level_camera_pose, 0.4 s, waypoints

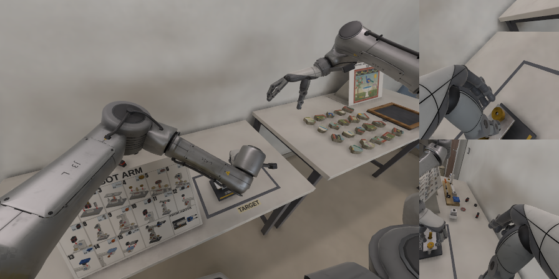R 302 288 553, -23 96 -14, -94 -17 31, 104, tips 9 -10 133, 25 112 135, 6 113 135, -11 113 131. L 126 542 410, 0 100 3, 7 3 -100, 34, tips 14 -26 134, 25 -76 136, 7 -76 136, -11 -43 71. Base. Camera 641, 0 66 75, 100 0 0
R575572388477596486406483531104t500500500i500500500m500500500r500500500 L532636352500600503507503400034t500500500i500500500m500500500r500500500 B500500500

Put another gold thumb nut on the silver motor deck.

L515620357499600503518503402034r500500501
